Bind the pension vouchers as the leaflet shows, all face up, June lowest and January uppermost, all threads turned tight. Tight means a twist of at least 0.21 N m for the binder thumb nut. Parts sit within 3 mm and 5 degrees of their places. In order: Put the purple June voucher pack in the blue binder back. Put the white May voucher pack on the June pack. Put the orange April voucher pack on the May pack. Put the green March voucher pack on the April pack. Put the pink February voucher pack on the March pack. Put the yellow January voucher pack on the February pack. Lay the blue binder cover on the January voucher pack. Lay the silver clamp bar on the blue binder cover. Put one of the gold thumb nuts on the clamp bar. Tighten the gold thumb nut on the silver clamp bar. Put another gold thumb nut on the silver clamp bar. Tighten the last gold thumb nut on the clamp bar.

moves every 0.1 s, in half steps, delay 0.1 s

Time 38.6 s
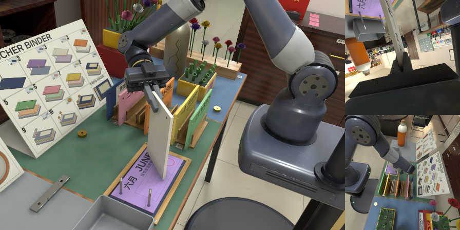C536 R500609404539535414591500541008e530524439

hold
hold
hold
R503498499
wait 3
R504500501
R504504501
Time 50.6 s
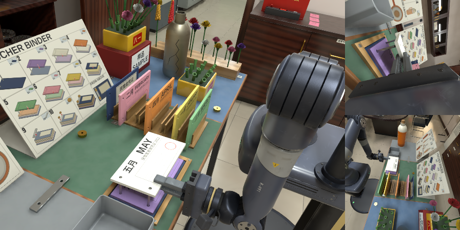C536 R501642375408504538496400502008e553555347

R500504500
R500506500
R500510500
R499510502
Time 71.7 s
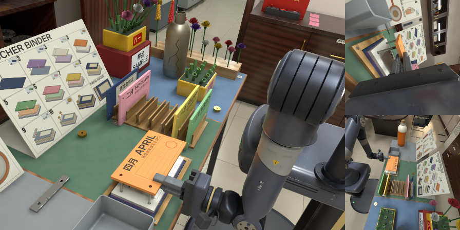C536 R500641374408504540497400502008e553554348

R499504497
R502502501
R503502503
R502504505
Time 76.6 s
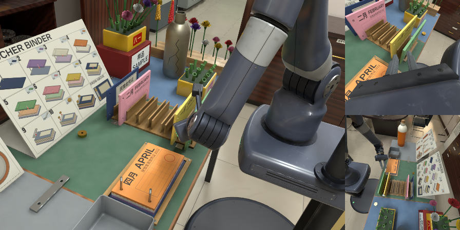C536 R524625418503562579593469521026e551511391

R510484528463546522500
R509484525465548523500
R509486525467548523500
R508488523467546523500
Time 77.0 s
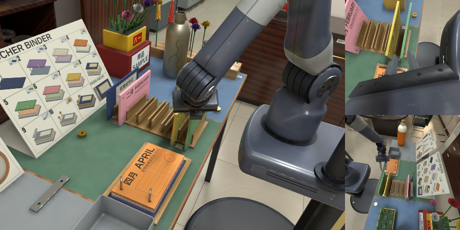C536 R525621424515582555599488491030e559502407

R505492519471544523500
R502496516477540521500
R501504513481530516500
R502510512487520510500
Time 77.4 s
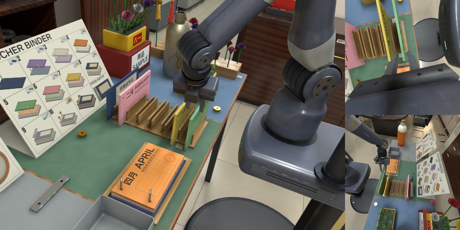C536 R526621428515593534593499463030e567498416

R501506507496510505500
R501502503499502502500
hold
hold
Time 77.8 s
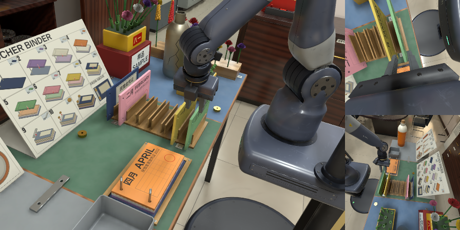C536 R526622428514594531591500459030e567498417

R502524501
R502550501
R500564500
R500562500
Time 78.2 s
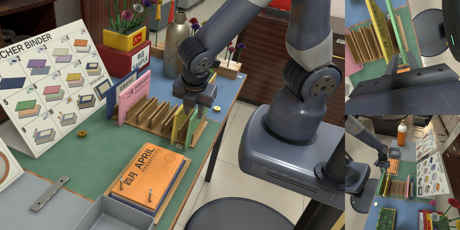C536 R526631428514594531591500459030e558501416

R502554501
R502542501
R502522501
hold
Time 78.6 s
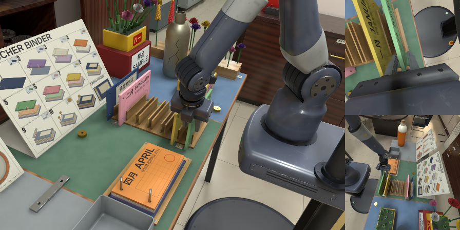C536 R526640428514594531591500459030e549507414

hold
R502498501500498500471
hold
R500500500500500500500
hold
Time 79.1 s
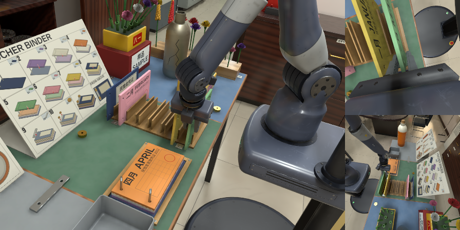C536 R526640428514594531592500460015e549506414

hold
hold
hold
hold
R501460503
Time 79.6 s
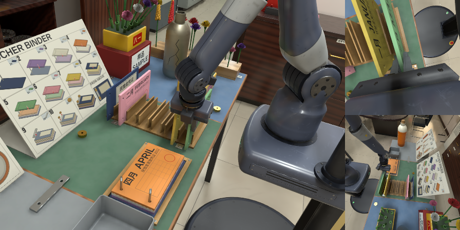C536 R526640428514594531592500460008e549507414

R500422500498500499500
R499412487489498491500
R495420470477496482500
R487438452464490477500
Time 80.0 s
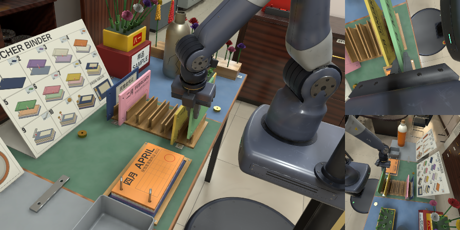C536 R525623425520595523592490461008e564499417

R483456441452486474500
R480466436445484476500
R480468436442482479500
R483472441438482482500
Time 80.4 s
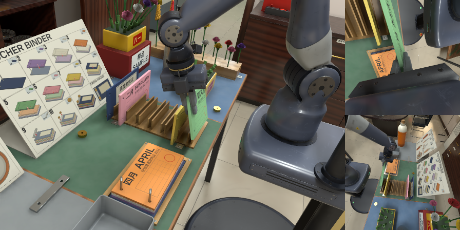C536 R521614411536593488591463483008e560500420

R482474448437482485500
R481478456437484490500
R481478462437488492500
R476478473435490495500
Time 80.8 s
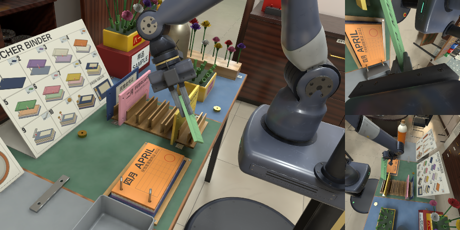C536 R516609401546575452588455515008e550506424

R470476484435492502500
R462474498435496511500
R456472508438498516500
R452474517445498523500
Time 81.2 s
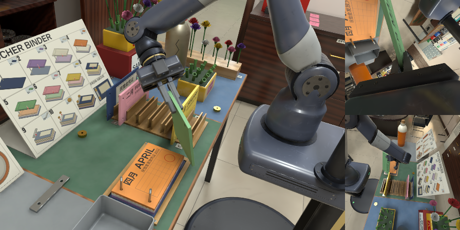C536 R508604399545547424589475537008e539514432

R455482525456500528500
R468502521470500522500
R481522514484500513500
R493518506493500506500
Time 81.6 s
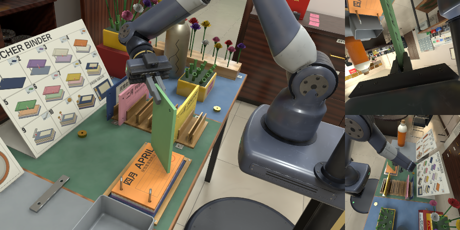C536 R500604404539534414591499541008e533521438

hold
hold
R502498501
hold
R502502501
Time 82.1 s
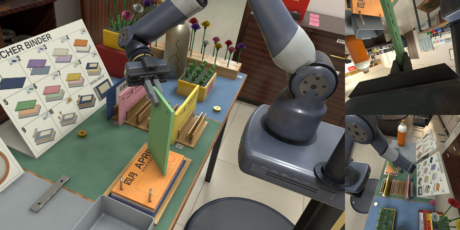C536 R500605404538534414591500541008e532522439

R503506499
R502508501
R504508501
R502498501
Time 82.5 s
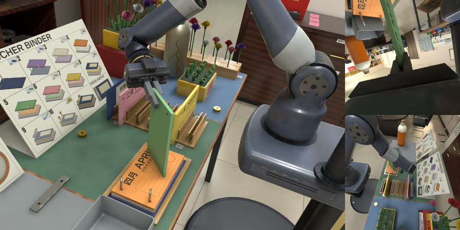C536 R500606404539534414591500541008e531523439

hold
hold
hold
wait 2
R504498501500500500518
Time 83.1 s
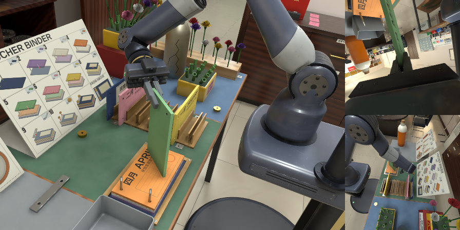C536 R500606404538534414591500541008e532523439

hold
hold
hold
hold
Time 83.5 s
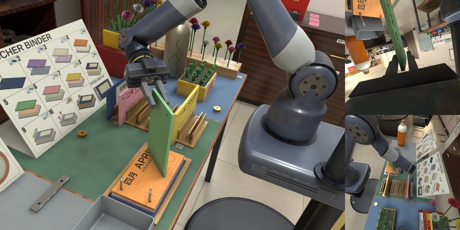C536 R500606404539534414591500541026e532523439

R503502499512500507500
R505504498531500515500
R509504495546500521500
R506508496553500523500
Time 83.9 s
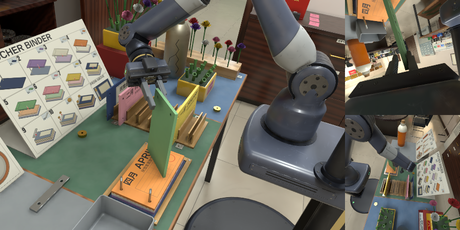C536 R500607403536549421591500541026e538515435

R505508498557500525500
R503506497558500528500
R503504497560498528500
R505504498559500526500
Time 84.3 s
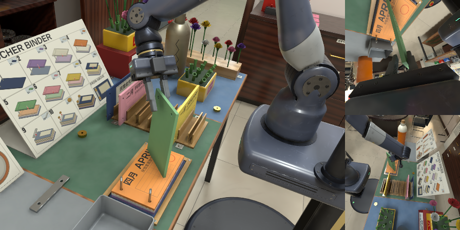C536 R501609402522584450591500541026e554503424

R504504495556500527500
R504502495557500525500
R505500498553500523500
R505500498549500522500
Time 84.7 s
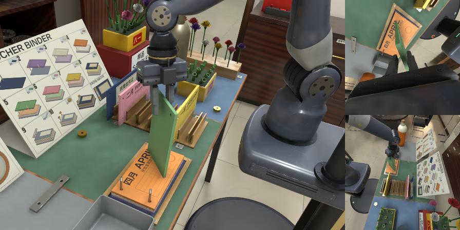C536 R501609401504600491591500541026e566498415

R503502497549500522500
R503502497547500523500
R503502497547500521500
R504502495549500522500
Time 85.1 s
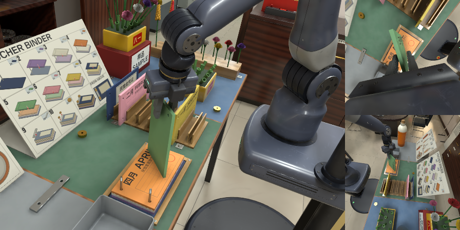C536 R502610400488595527591500541026e568498408

R504502495550500525500
R505502493554500526500
R504500491558500528500
R504500491558500528500
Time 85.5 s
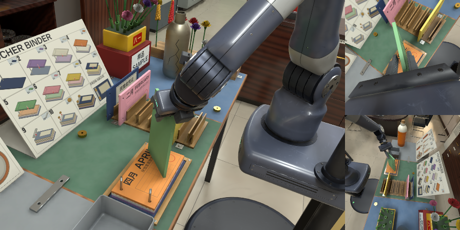C536 R503611398472573562591500541026e562505392

R506500490558500528500
R507500488558500528500
R507498488555500524500
R507500488549500522500
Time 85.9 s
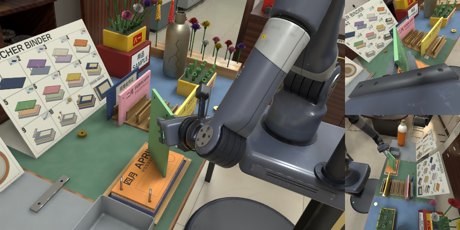C536 R504611395461533586591500541026e554520373

R506500490540500518500
R506500491533500515500
R504500495520500510500
R503502499509500504500
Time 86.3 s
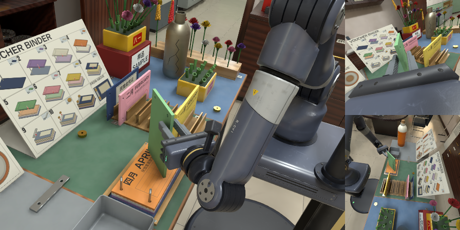C536 R505611392458502591591500542026e550532363

hold
hold
R501498503498500499474
hold
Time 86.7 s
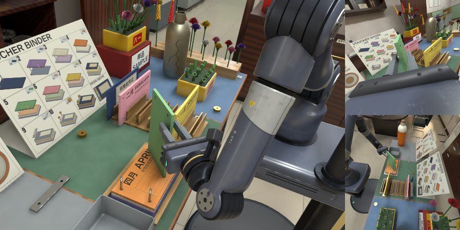C536 R505611392458499591591500542026e550532363

hold
hold
hold
hold
